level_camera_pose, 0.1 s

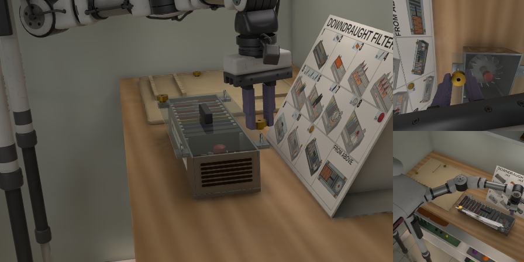R 94 310 1010, 1 100 0, -92 0 -40, 25. Base. Camera 1232, -2 30 95, 100 6 0
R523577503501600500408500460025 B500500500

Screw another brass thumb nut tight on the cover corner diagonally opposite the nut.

R524578503501600500408500460000
